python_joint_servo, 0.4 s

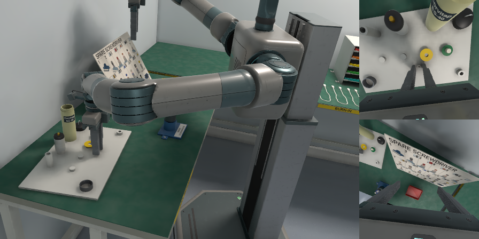R joints 117 60 -90 110 -69 107 -127, 507 -362 326, 0 0 -100, 0 -100 0, 128. L joints 92 27 -106 97 -91 75 -121, 610 109 23, 0 0 -100, -19 -98 0, 23. Torso joints 613. Camera 440 1066 701, -10 -87 -49, -99 7 8
right.servo_j([2.035, 1.051, -1.564, 1.914, -1.206, 1.872, -2.221])
right.gripper.move(0.128)
left.servo_j([1.600, 0.470, -1.843, 1.702, -1.580, 1.309, -2.107])
left.gripper.move(0.023)
torso.move(0.613)

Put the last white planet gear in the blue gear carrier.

left.servo_j([1.602, 0.470, -1.842, 1.706, -1.582, 1.309, -2.102])
left.gripper.move(0.009)
